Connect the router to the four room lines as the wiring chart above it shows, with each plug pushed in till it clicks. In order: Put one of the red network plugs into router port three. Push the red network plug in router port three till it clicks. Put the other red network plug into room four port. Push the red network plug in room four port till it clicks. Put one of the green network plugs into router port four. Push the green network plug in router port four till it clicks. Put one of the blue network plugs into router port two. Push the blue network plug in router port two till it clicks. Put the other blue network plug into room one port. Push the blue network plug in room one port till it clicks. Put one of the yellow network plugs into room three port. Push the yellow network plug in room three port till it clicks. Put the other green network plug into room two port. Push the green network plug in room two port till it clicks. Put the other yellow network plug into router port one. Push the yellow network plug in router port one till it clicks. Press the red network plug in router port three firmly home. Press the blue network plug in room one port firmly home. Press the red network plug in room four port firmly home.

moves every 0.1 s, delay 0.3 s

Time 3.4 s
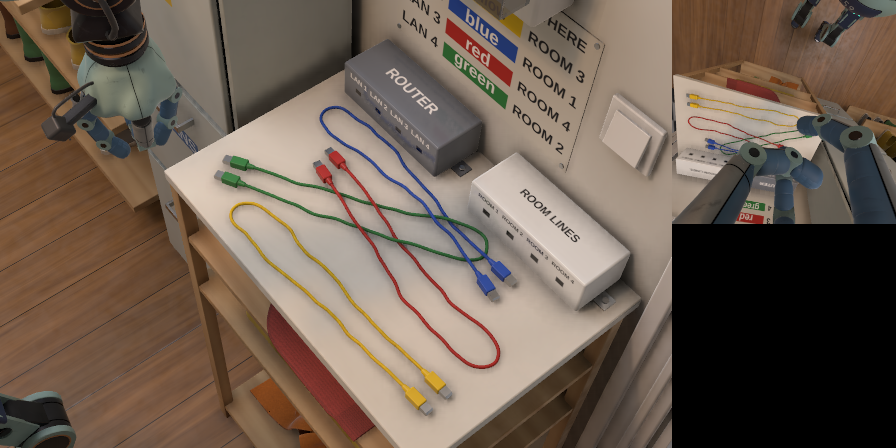C555 R451702414501600500458500591033t500527607i520511646m480511646e367624395

Rt500500496 B514470501
B515468501
B515466500
B516464500
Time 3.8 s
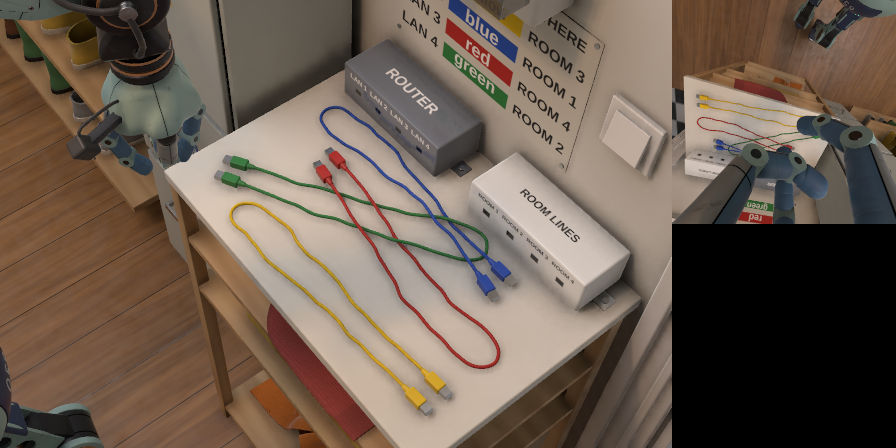C555 R460702406501600500458500591033t500528601i520511646m480511646e378624387

Rt500500501 B516463500
B516464501
Rt500500501 B516466501
Rt500500502 B515468501
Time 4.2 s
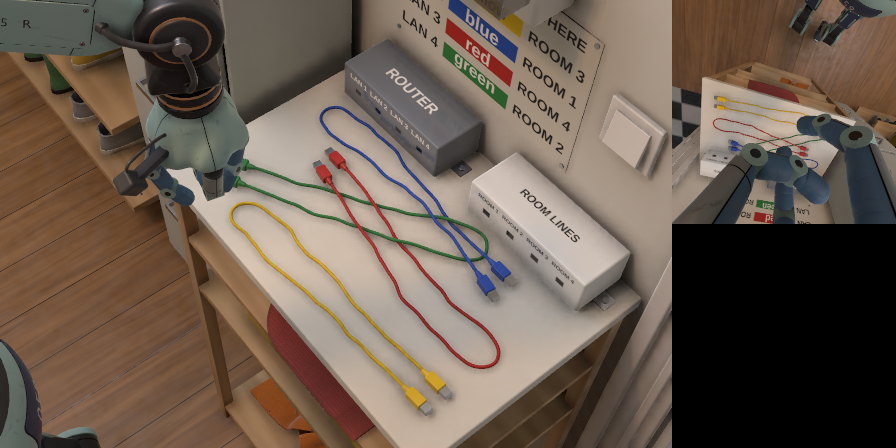C555 R471702397501600500458500591033t500528599i520511646m480511646e387624379

B513471500
Rt500500502 B512474500
B510479500
B507484501
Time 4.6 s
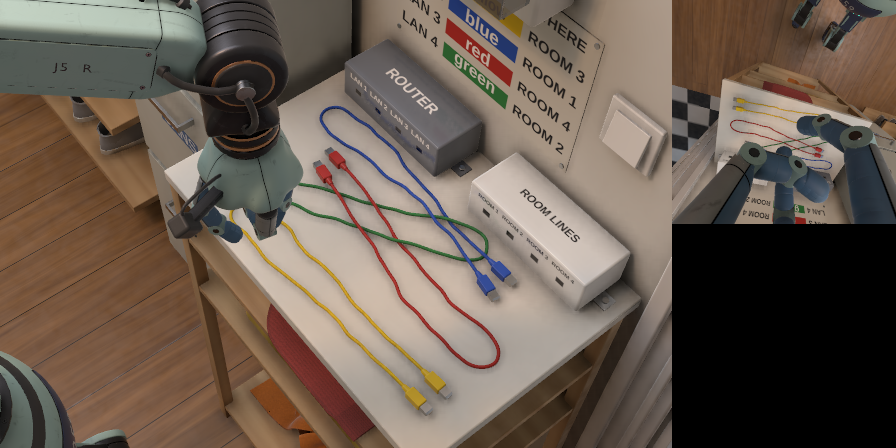C555 R484702386501600500457500591033t500528600i520511646m480511646e400624368

B505489500
hold
hold
hold
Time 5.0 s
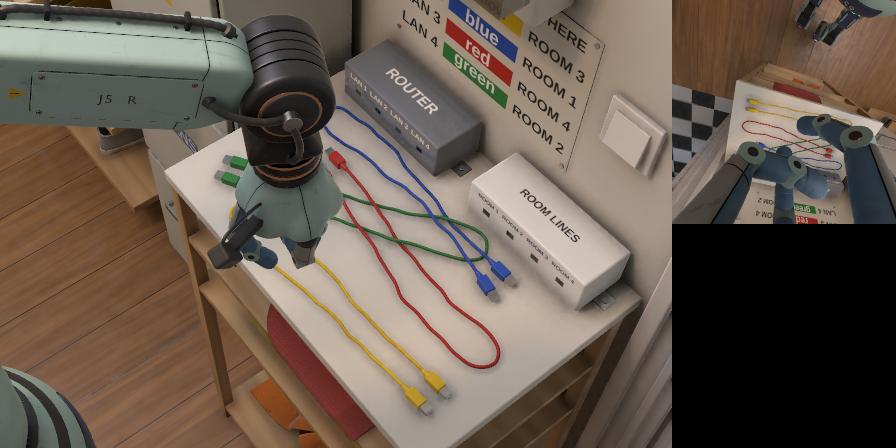C555 R493702379501600500457500590033t500528602i520511646m480511646e409624360

hold
hold
hold
hold
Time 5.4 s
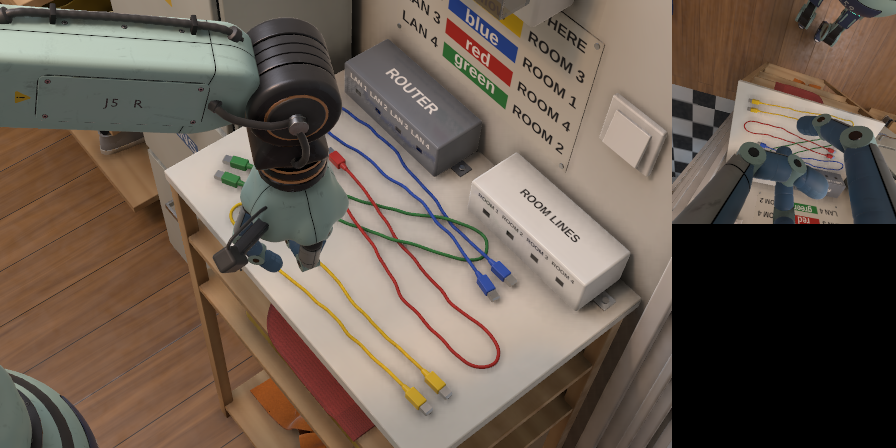C555 R492702379501600500458500591033t500528602i520511646m480511646e409624360

R500501502
R501509512501500500500
R502518524502499501500
R504525534503498502500
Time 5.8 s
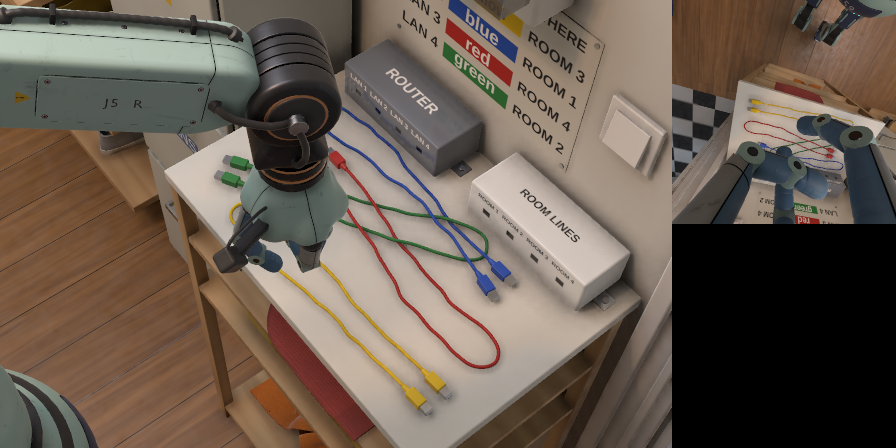C555 R493702379501600500457500591033t500528602i520511646m480511646e409624360

R505528539504498502500
R504529541505498502500
R504530541506497502500
R504530541506497503500
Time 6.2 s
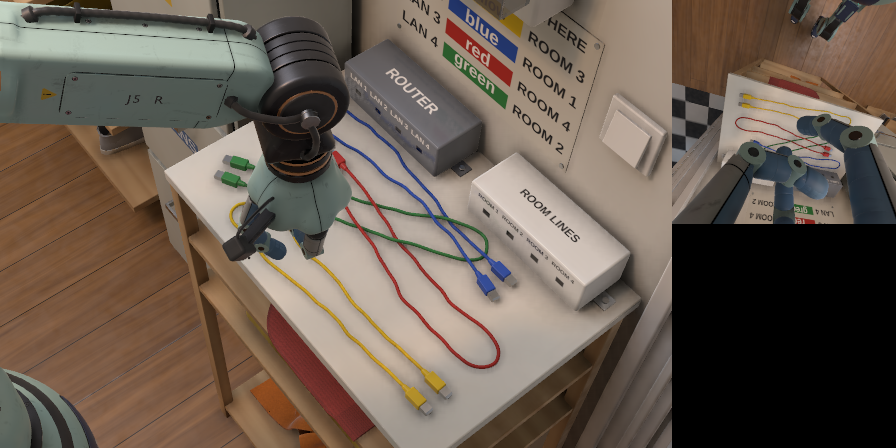C555 R494708388499600503456497590033t500528602i520511646m480511646e414625361

R505530541506497503500
R505530541506497503500
R505530541506498502500
R505530541506498502500
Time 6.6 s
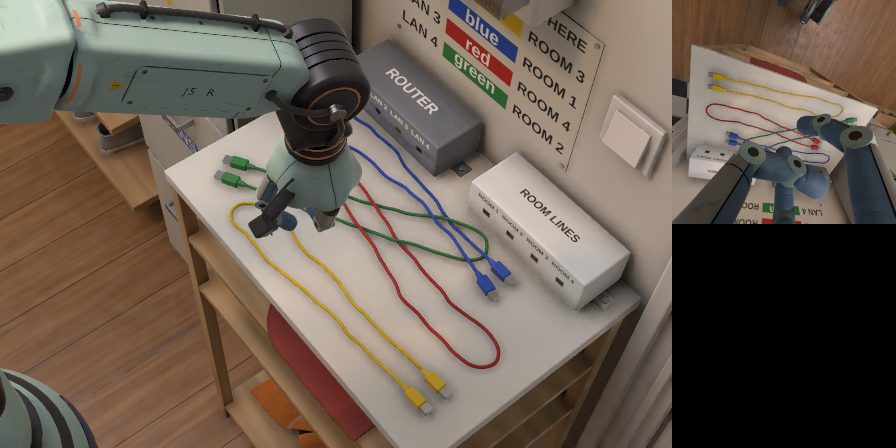C555 R496723408494599510453488587033t500528602i520511646m480511646e429628368

R505530542506497503500
R505530541506497503500
R505530542506498503500
R505530541506498503500
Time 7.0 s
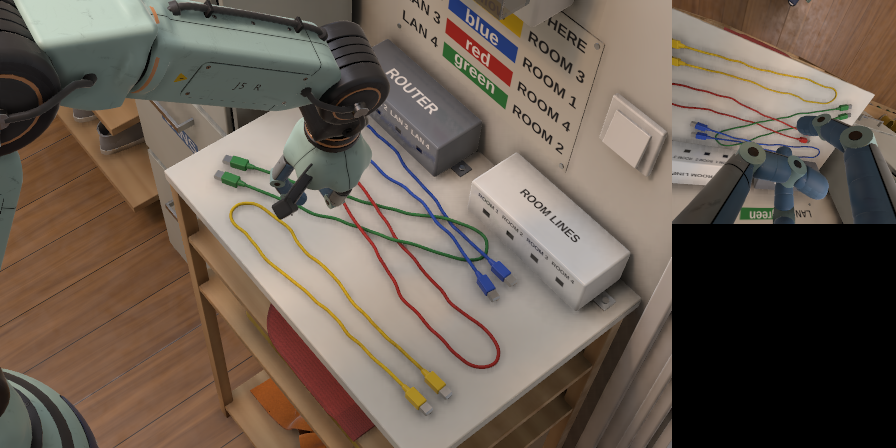C555 R498736426490598517450480584034t500528602i520511646m480511646e441634378

R505530541506497503500
R505530541506497502500
R506531541505497502500
R507531541505498503500
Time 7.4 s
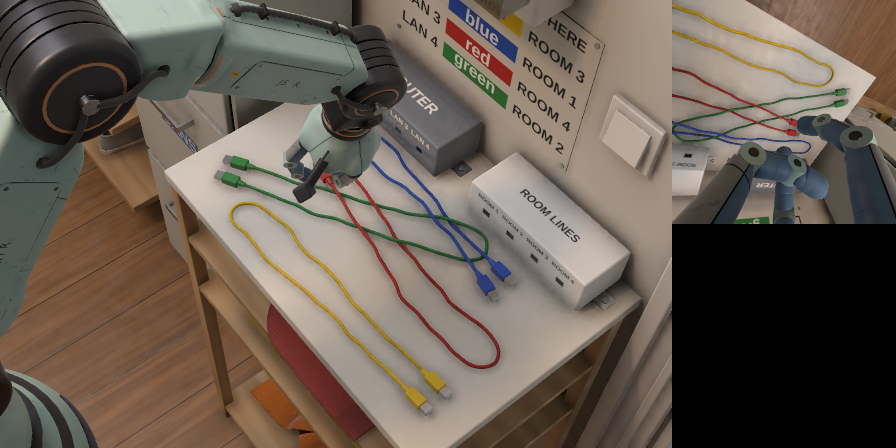C555 R499747442484596523448472581033t500528602i520511646m480511646e449641386

R507530540506498503500
R507529538505498503500
R506526534504498502500
R505521528503499501500
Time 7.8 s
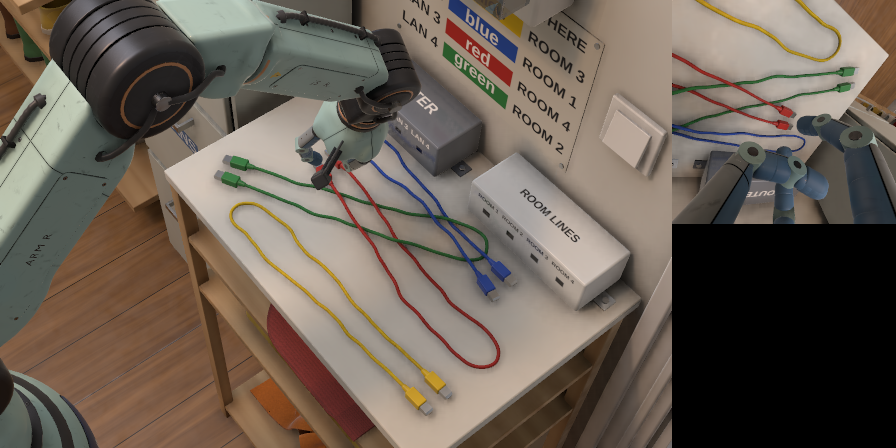C555 R502762462478593529446463576034t500528602i520511646m480511646e461657400

R504515520
R502508511502500500500
hold
hold
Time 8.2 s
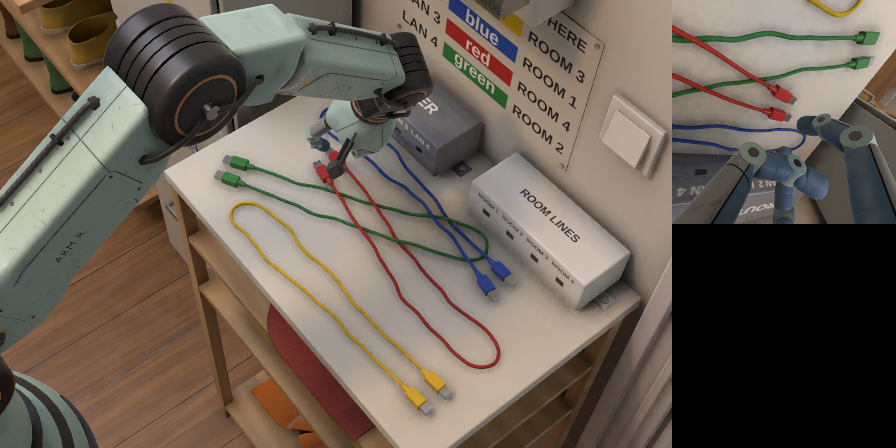C555 R504772475474591532446459573033t500528602i520511646m480511646e465668407

hold
R504505496
R508511492
R510514490
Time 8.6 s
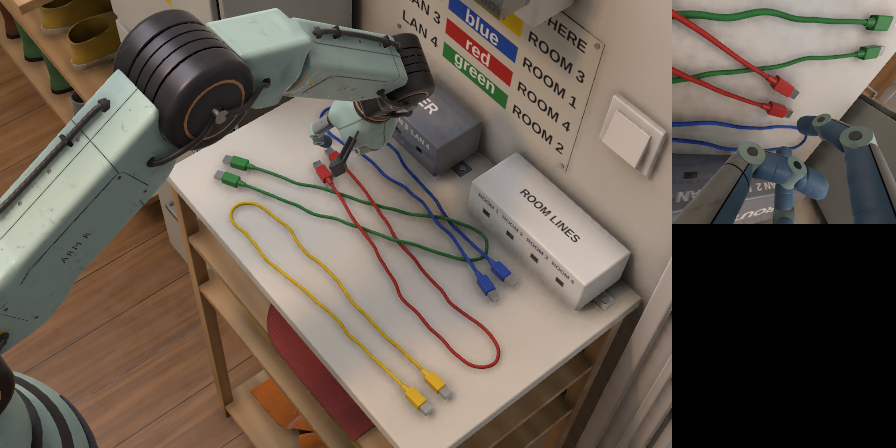C555 R504774478474591534446458572033t500528602i520511646m480511646e466670408

R509515490
R505517494
R501518498
R496514502
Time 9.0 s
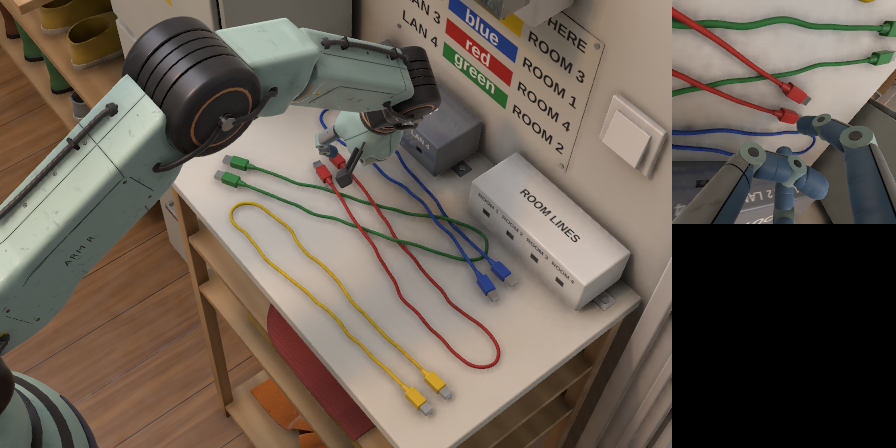C555 R507777475474591534446458572034t500528602i520511646m480511646e468672407

R492509506
R491506509
R491503510
R495501506
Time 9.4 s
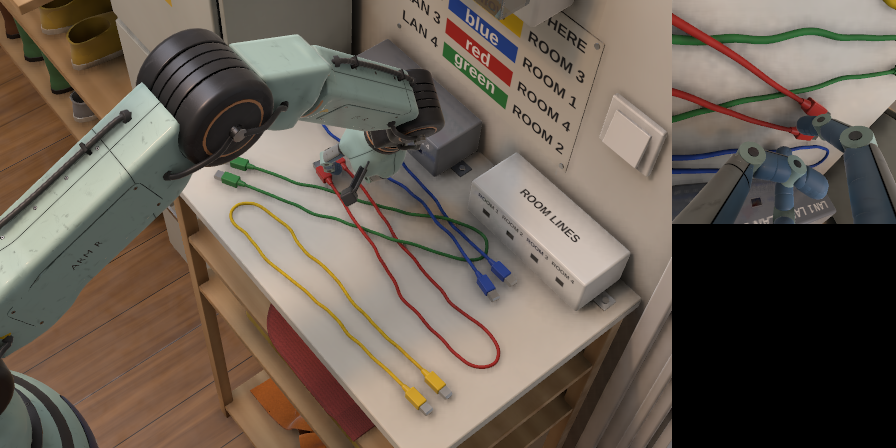C555 R508784474474591534446457572033t500528602i520511646m480511646e470676408

hold
hold
hold
hold
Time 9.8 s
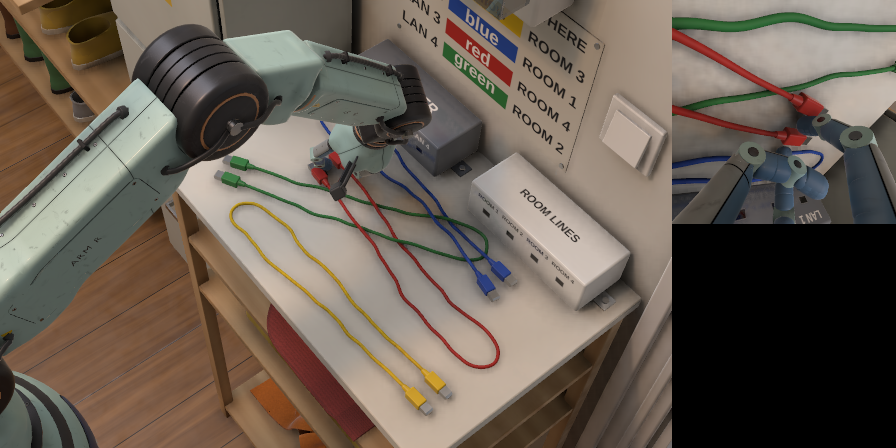C555 R504786478474591534446458572033t500528602i520511646m480511646e469677410

hold
hold
Ri495497500m505497500
Ri492495500m508495500
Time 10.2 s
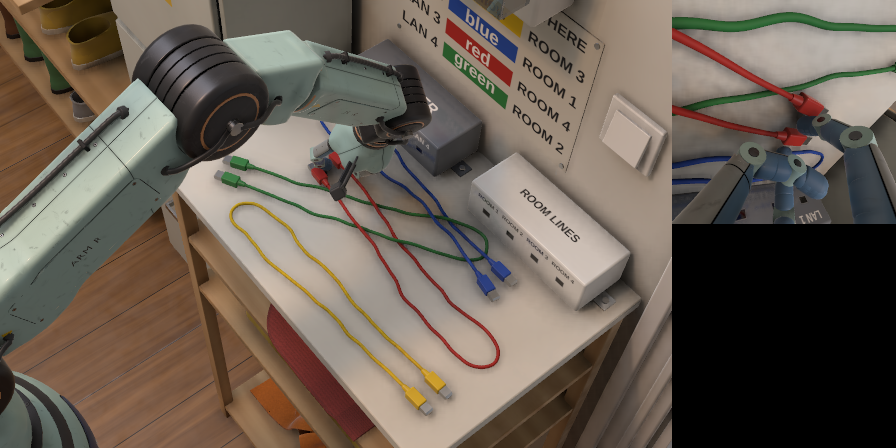C555 R504786477474591534446458572033t500528602i520511646m480511646e469677410

Ri492495500m508495500
Ri490495498m510495498
Ri489494497m511494497
Ri488495496m512494496
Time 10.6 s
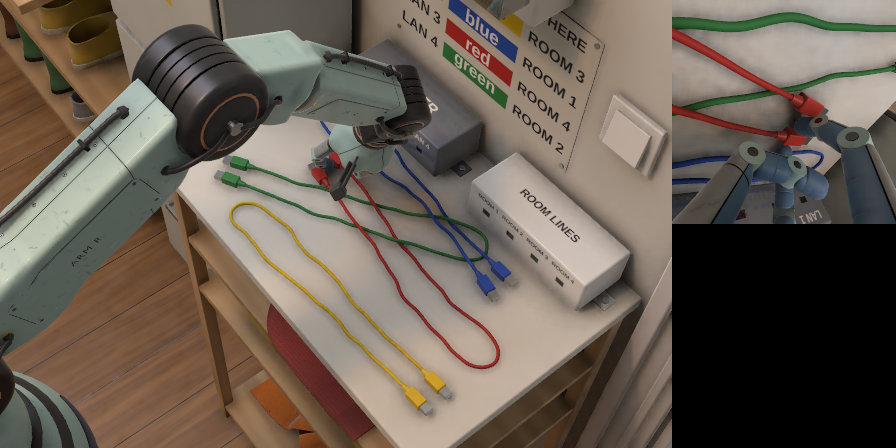C555 R504786477474591534446458572028t500528602i516509647m484509647e469677410

hold
Rm512496495
hold
Ri488498495
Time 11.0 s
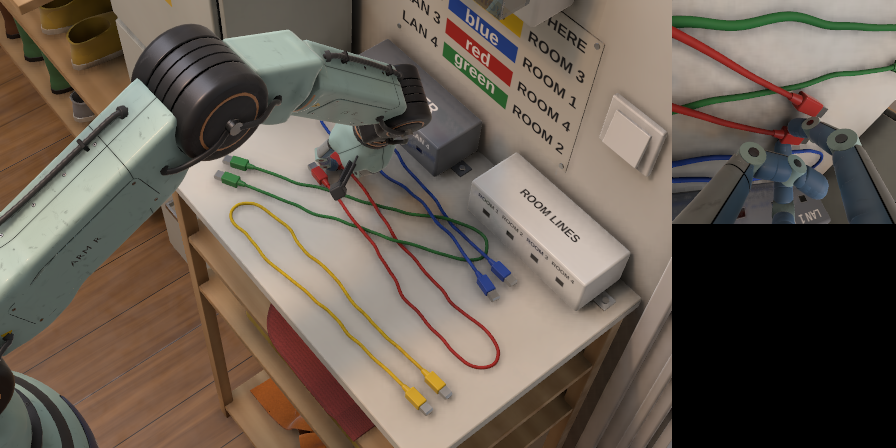C555 R504785478475590534445457572022t500528602i513505648m487506648e469677410

hold
hold
R500489499499501500500
R500479499499503500500
R499478499500510500500
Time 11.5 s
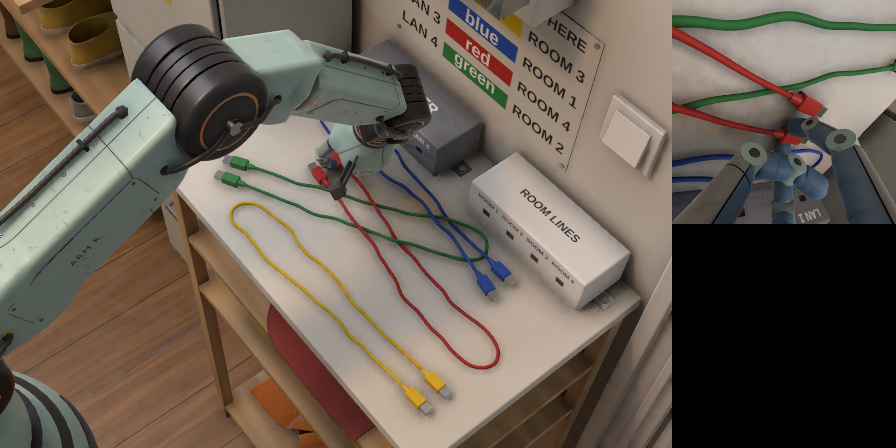C555 R504785478474590534445457572022t500528602i513505648m487506648e469677410

R499484498500518500500
R499488498500521500500
R499490498500521500500
R500493498500521500500
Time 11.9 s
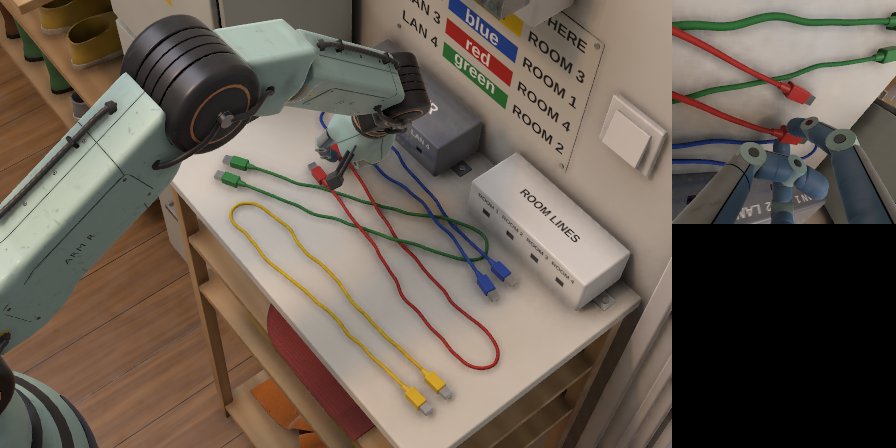C555 R504779477477591535451458576021t500528602i513505648m487505648e467671408

R501495498500521500500
R502498498499522499500
R502499498499522499500
R501500499500522500500
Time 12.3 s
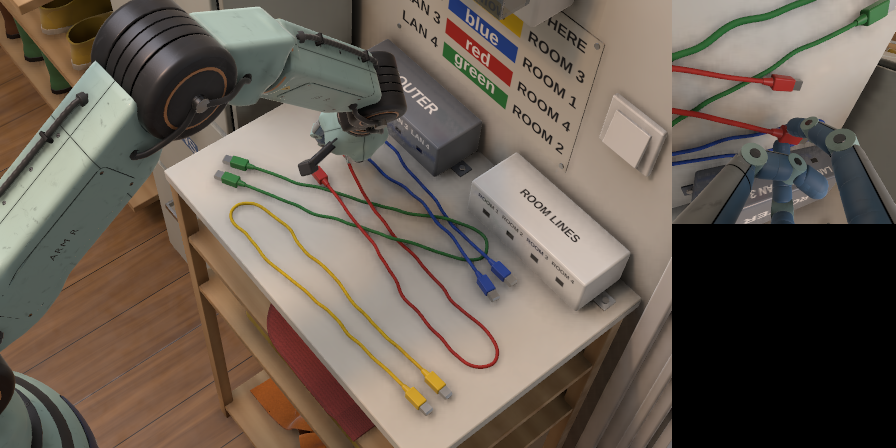C555 R504775476491590542481457588021t500528602i513505648m487505648e461662405

R501501499500521500500
R501502500500521500500
R501502500500521500500
R501501501499521499500
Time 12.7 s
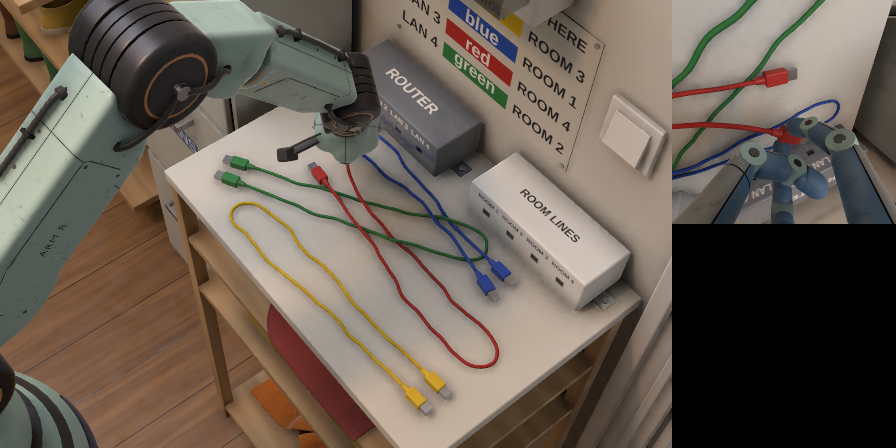C555 R506774476503591542507458590021t500528602i513504648m487505648e458659404

R500502501499522499500
R501502502500522500500
R502503503500522500500
R507505505500522500500
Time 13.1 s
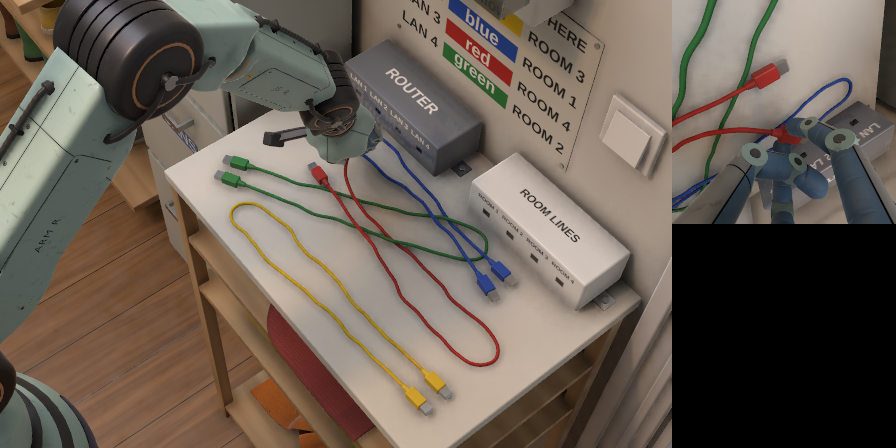C555 R506775476516591539535458584021t500528602i513504648m487505648e455657406

R512507509500520499500
R514508510500516499500
R513507510500512500500
R508504506500507500500
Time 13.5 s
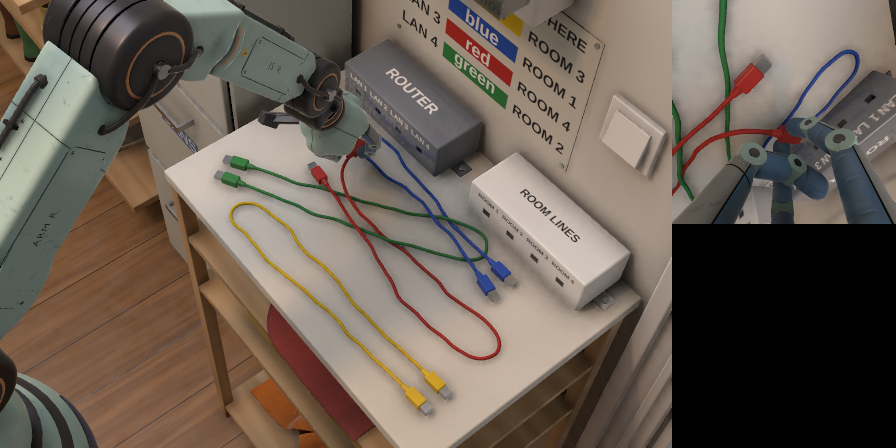C555 R509777477529591531562458566021t500528602i513504648m487505648e453659410

hold
hold
hold
R503500503500502500500
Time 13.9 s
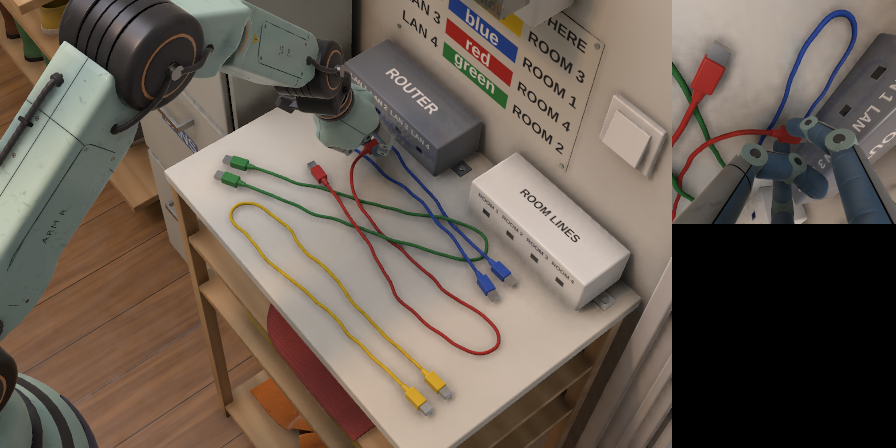C555 R513779481533591526571458556021t500528602i513504648m487505648e454663413

R506499506500505500500
R506499507499505500500
R506499507499505499500
R505499505
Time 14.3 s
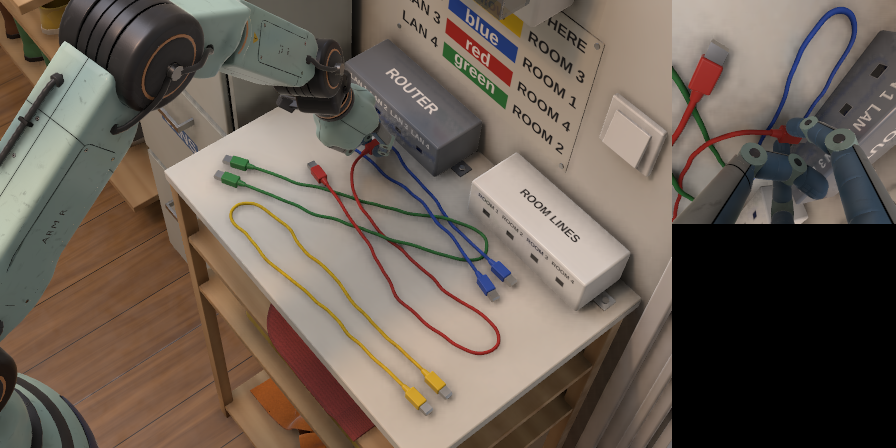C555 R514779481534591526572458555021t500528602i513504648m487505648e454664414

R504500504
R503500503
R503500502
R503500502
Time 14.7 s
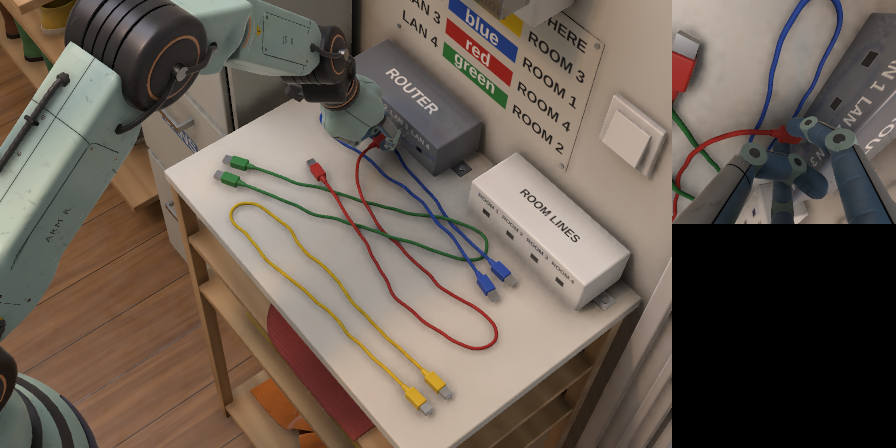C555 R516779484536591523575458551021t500528603i513504648m487505648e455666416

R503500502
R504499503
R505499504
R505500504
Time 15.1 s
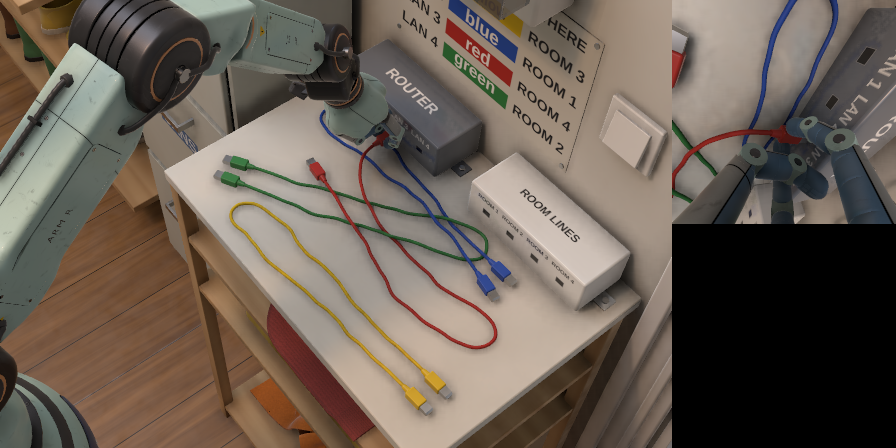C555 R518779485536591523575458551021t500528602i513504647m487505648e455667416

R505501505
R505501504501500500500
R503500502
R500500500
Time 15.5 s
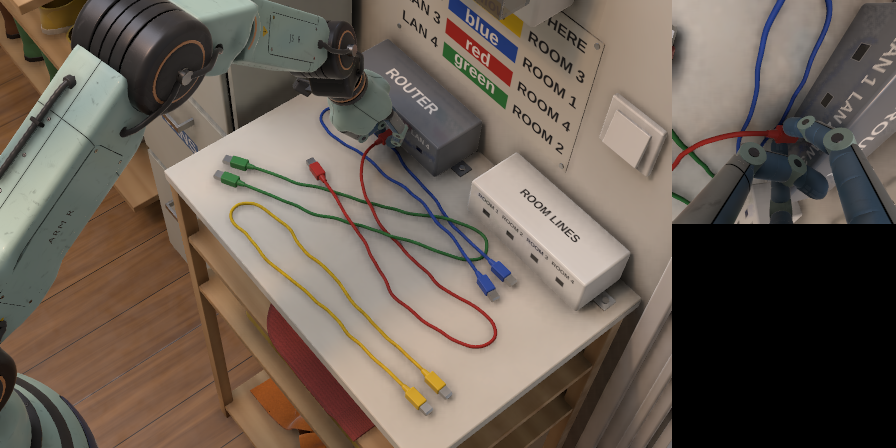C555 R519778486536591523575458551020t500528602i512501646m486502648e456668417

R497500498
hold
hold
hold
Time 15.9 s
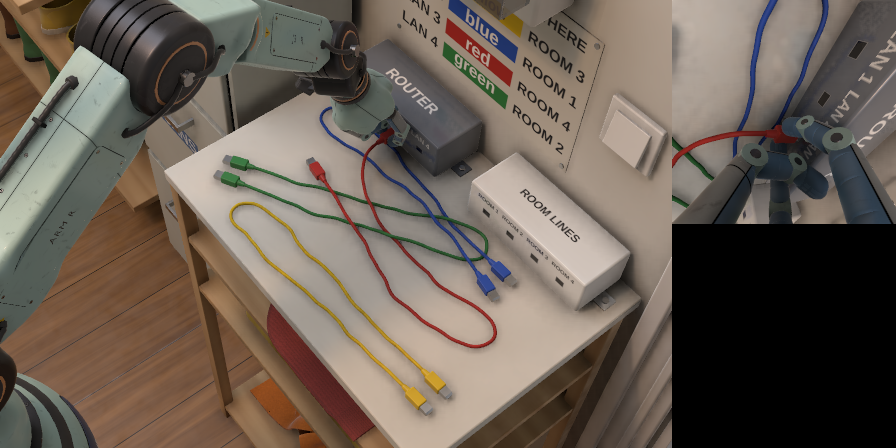C555 R519778486536591523575457551020t500528602i512500646m486502647e456669417

hold
Ri507504499m492505500
Rm493504499
Ri507504499m493504499
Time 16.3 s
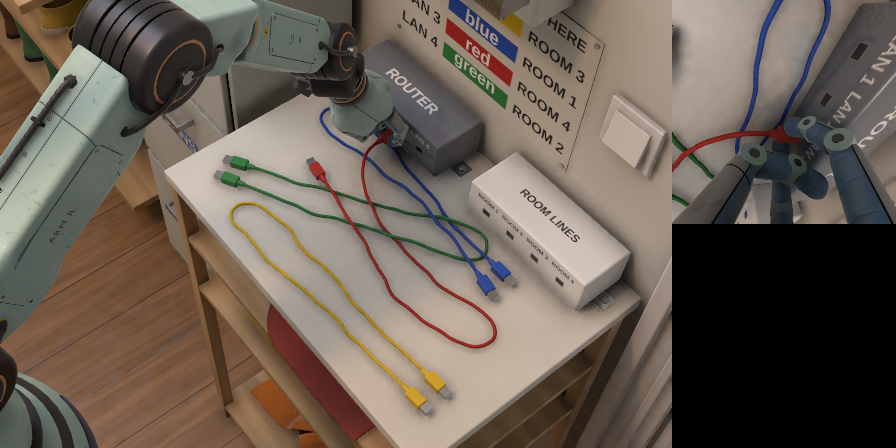C555 R519778486536590523575457551021t500528602i512502647m486504648e456668417

Rt500500498i506504501m495503500
Rt500500497i502503501m500502500
Ri500503501m502502500
Rt500500499i498502500
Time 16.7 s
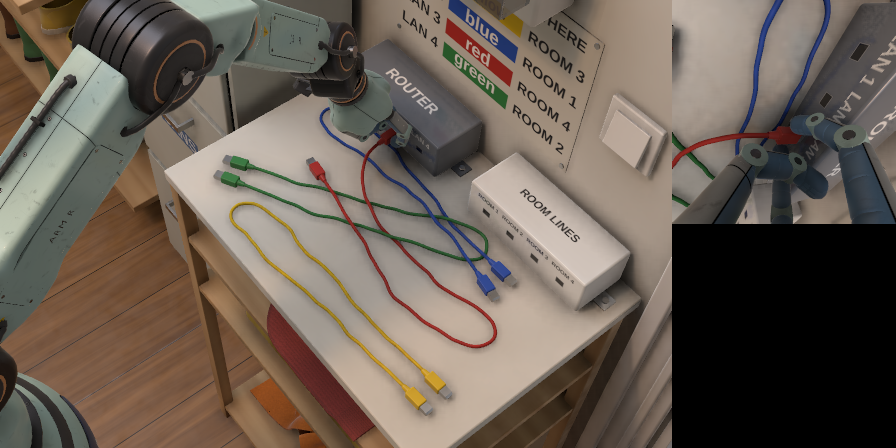C555 R519778486536590523575457551031t500528602i519506646m479508647e456668417

Rm502501500
Rt500500501i499501500
Rt500500502
Rt500500502
Rt500500502
R500500499499500501500
R499500498497499505500
R498500497494498509500
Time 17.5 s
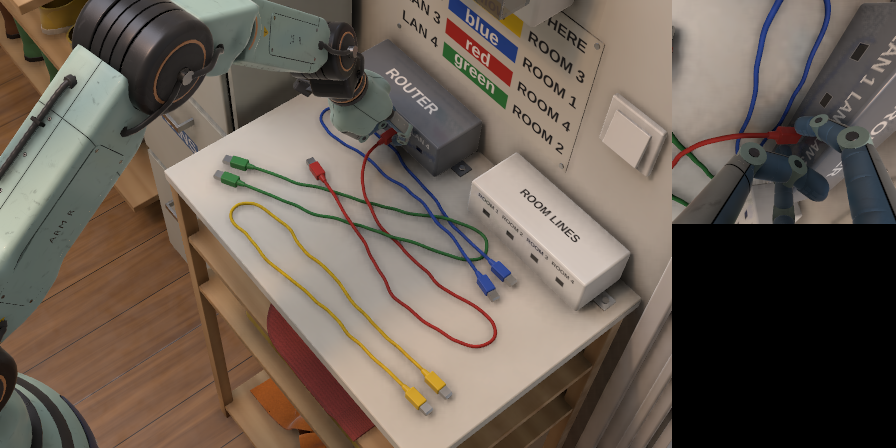C555 R519778486536590523575457551031t500528602i518510647m481510647e456668417

R497500496492497511500
R496499496492497511500
R496499496493497511500
R497500497493497510500
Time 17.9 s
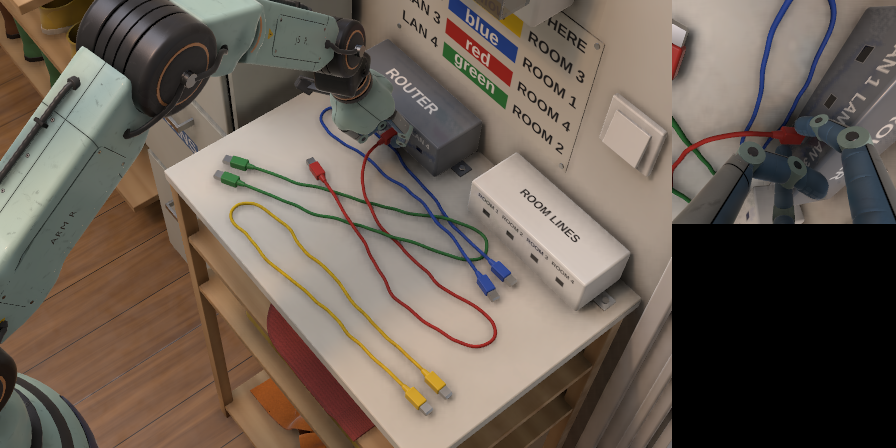C555 R518779484527595518577468555031t500528602i518510647m481510647e458671417

R498500498496498506500
hold
hold
hold
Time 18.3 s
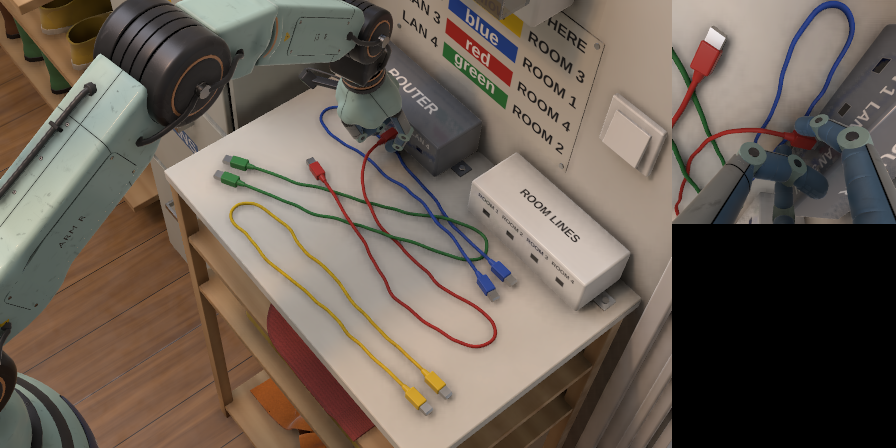C555 R516779483512599509578485561031t500528602i518510647m481510647e460675418

Ri492496500m509496500
Ri493496501m508496501
Ri492496500m508495500
Ri495497499m505497499
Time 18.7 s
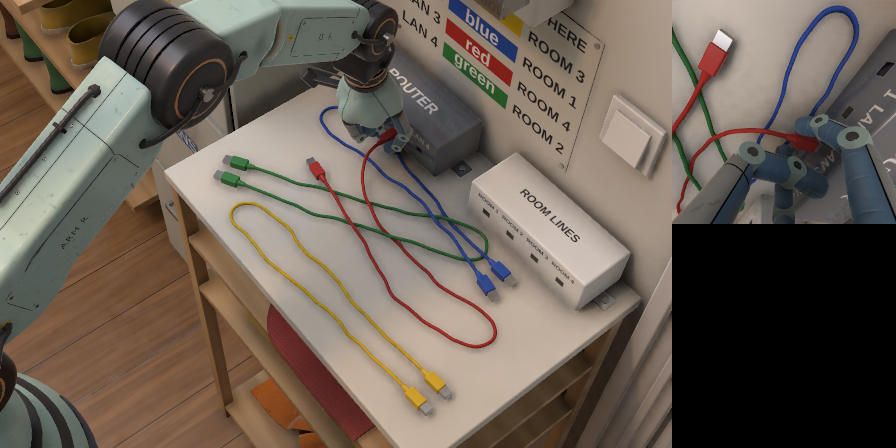C555 R516778482511599509578486561031t500528603i518510647m481510647e460675418

Rm505497498
Rm506497497
Rm507497496
Rt500500499i497499500m507497496
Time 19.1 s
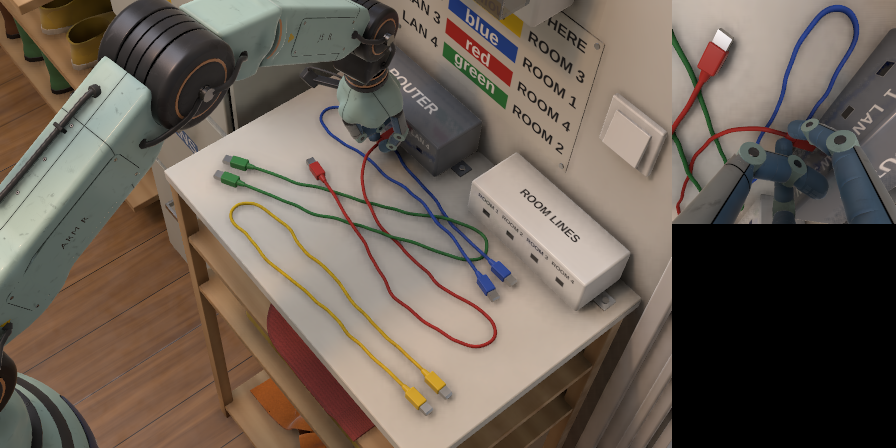C555 R516778482511599509578486561019t500528602i510506647m490506648e460675418

Ri496499500m505499498
Ri495499499m502500499
Ri494499498m501502500
Rt500500501i494499497m499503501
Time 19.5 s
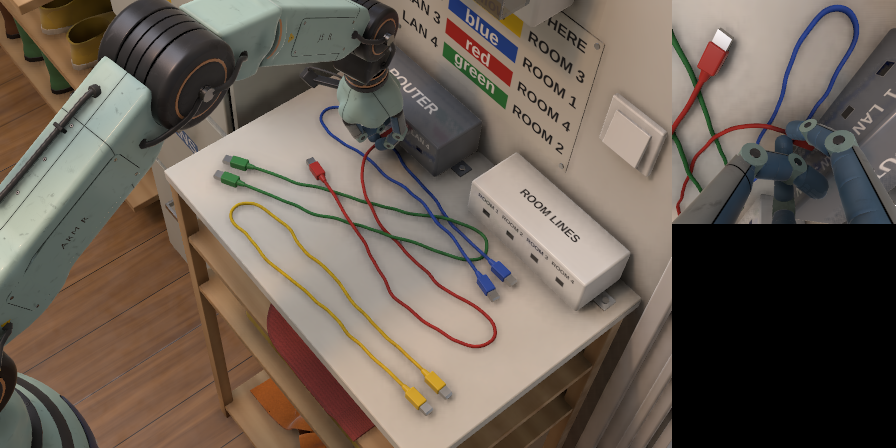C555 R516778482511599509578486561015t500528602i510505647m493503645e460675418

Rm499505502
R501501501
R502501503
R503500504
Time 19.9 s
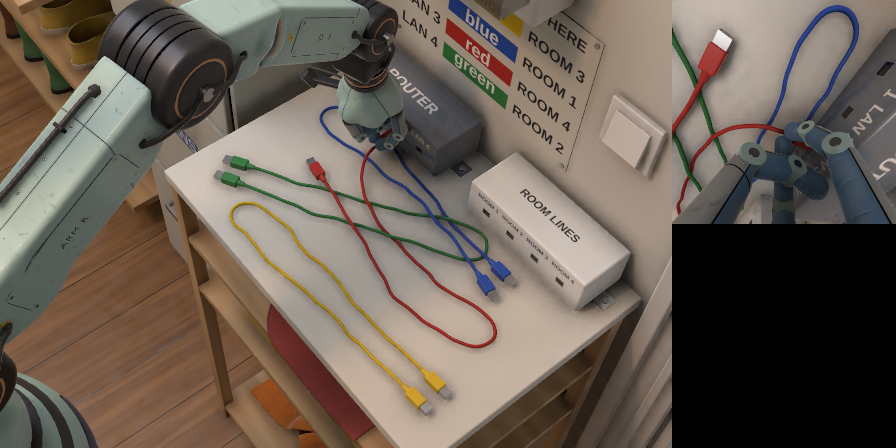C555 R516778483511599509578486561015t500528602i507505647m491504646e460675418

R504500505t500500497i503502501m501500499
R505501505t500500498i506504502m502502499
R507501506500500500500i508508503m504505499
R508500506i509514505m505510500
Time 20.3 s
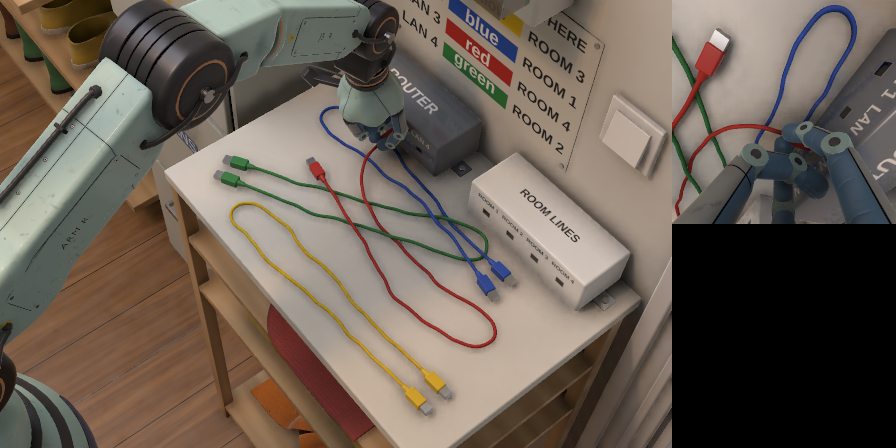C555 R516778483511599509578486561014t500528603i506503646m490504647e460676419

R507500507t500500501i509520506m503513501
R507501506i509520506m500515503
R507502506
R506503505
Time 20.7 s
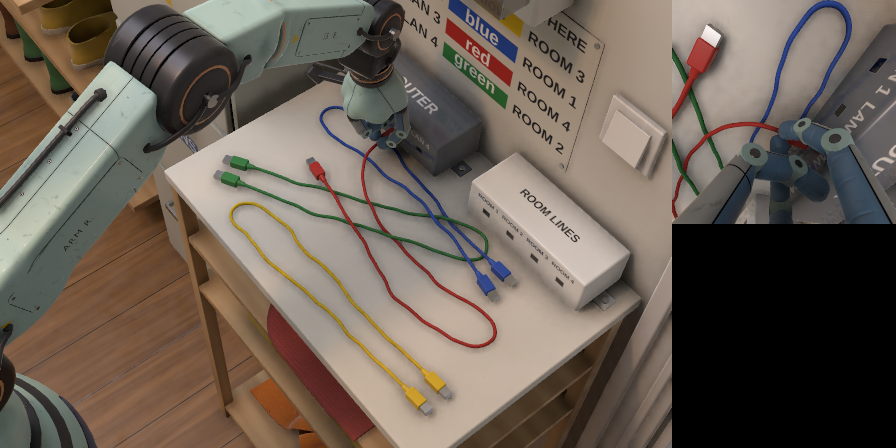C555 R518778484511599508578487561014t500528600i509499644m492499645e461679420

hold
hold
R501502501
R497502498
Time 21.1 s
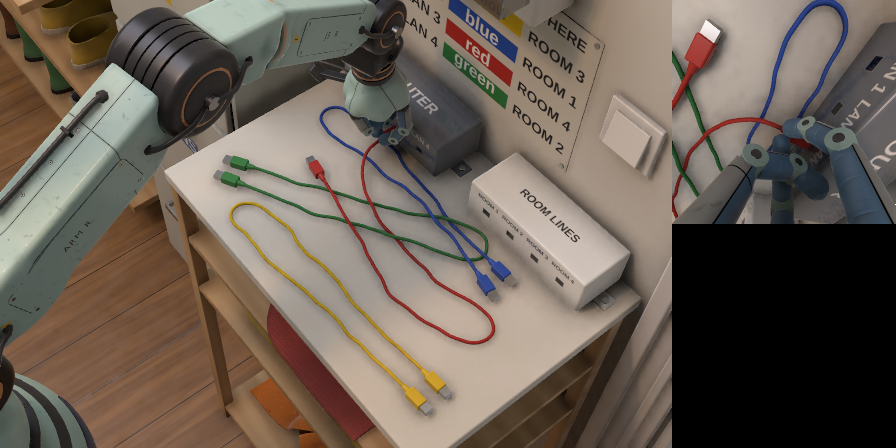C555 R518778485511599508578487561015t500528601i511501645m494500644e461680420

R498502499
Ri493496499m497500502
Rm496499502
Rt500500501i491487496m495499503
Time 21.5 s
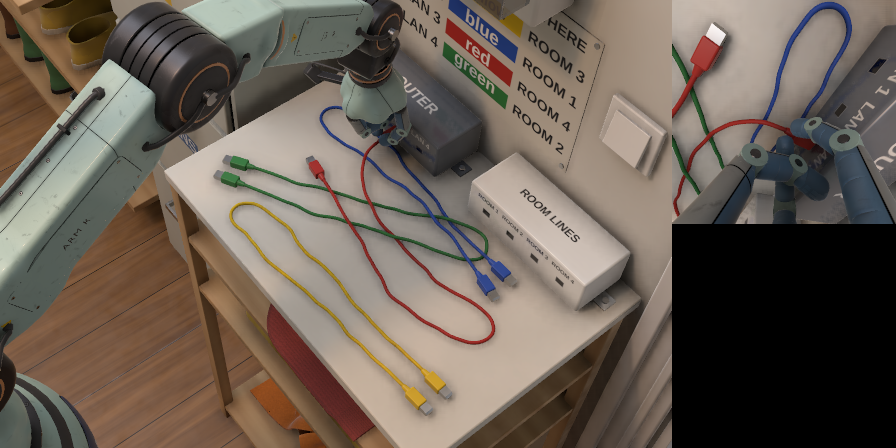C555 R517778484511599508578486561022t500528601i516512649m493506646e461678419

Ri489487493
Ri502498498m491504501
Ri509506501
Rt500500498i508510503m493504499
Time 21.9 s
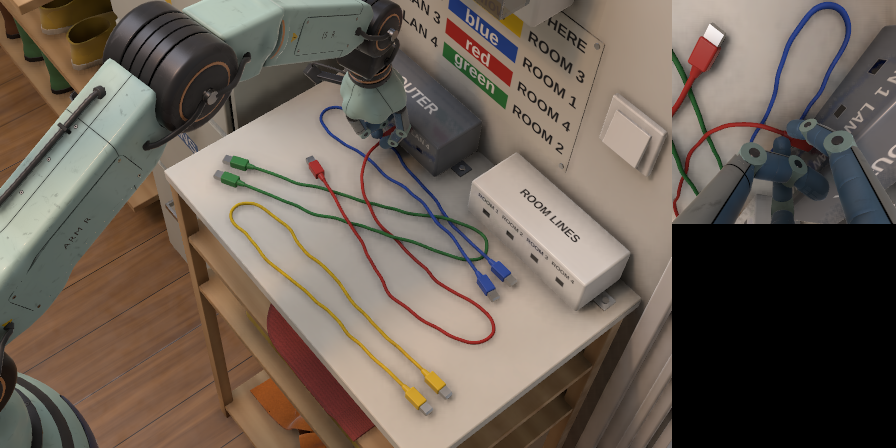C555 R517778484511599509578486561017t500528602i509504647m489503648e461677419

Ri509509502m495505498
Ri507505501m498504499
Ri505503500
hold
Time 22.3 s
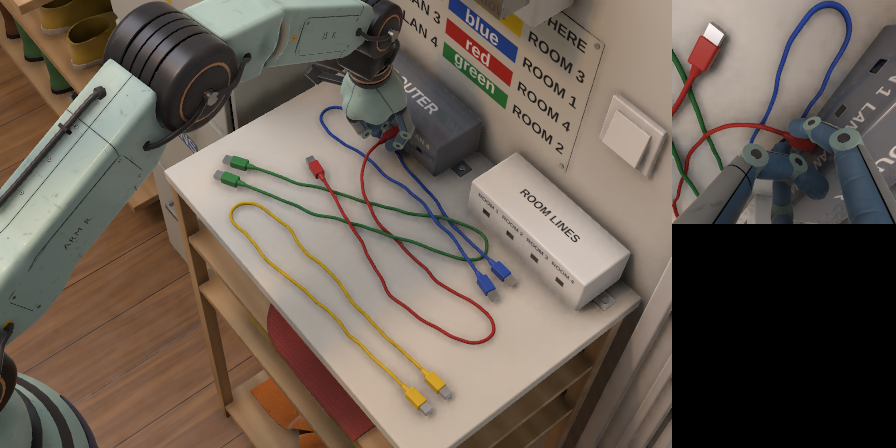C555 R517779484511599509578486561027t500528601i514508647m481507647e461678419

Rt500500501m500501500
hold
Rt500500502
Ri500500499
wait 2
R490491493500498500500
R480483486501494499500
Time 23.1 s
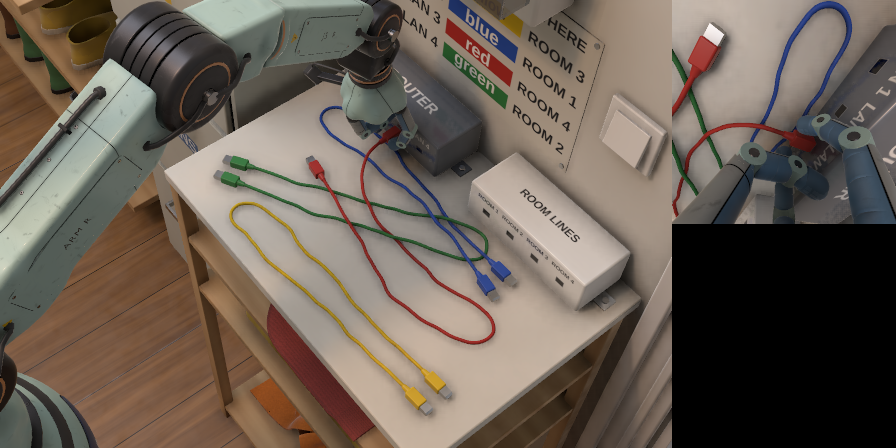C555 R517779484511599509578486561033t500528602i519511646m480511647e461677419

R480484485503484498500
R485492488504474497500
R488496491504470497500
R489498492505469497500
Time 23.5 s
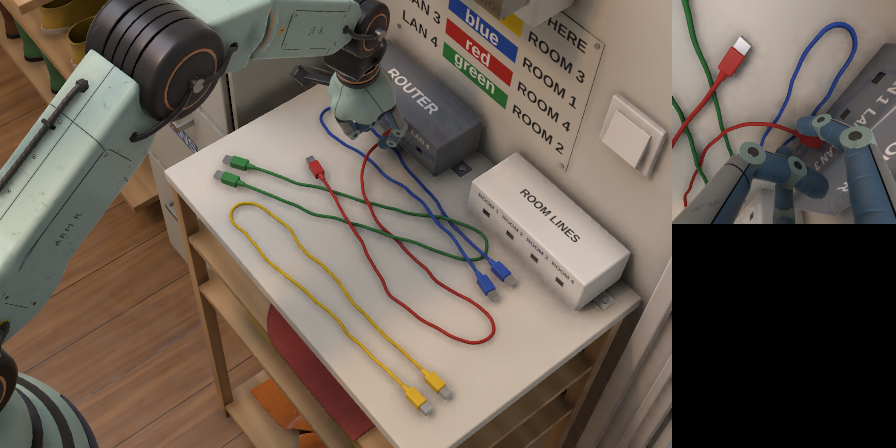C555 R512774481512599511573484566033t500528603i520512646m480511647e458670417

R490499492506470498500
R490499493507469499500
R490500494507469499500
R490502495507469500500
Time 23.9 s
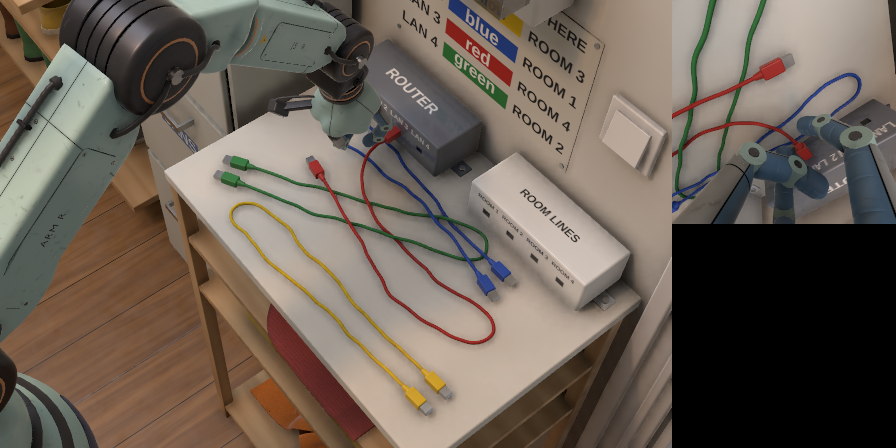C555 R507772477510597523537475589033t500528602i520512646m480511647e455661410

R490503495507469501500
R490503496506469501500
R489503496506471502500
R488503496505474502500
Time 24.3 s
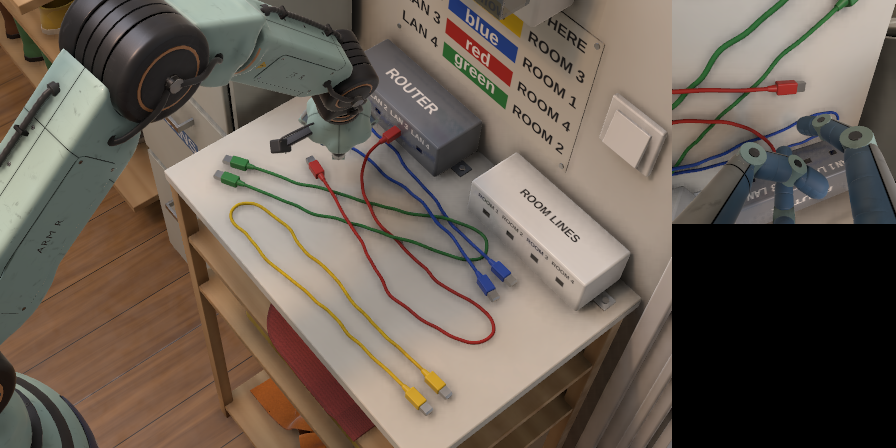C555 R501773474496594535489465593033t500528603i520512646m480511647e458658405

R493502498504484501500
hold
R500500500
hold
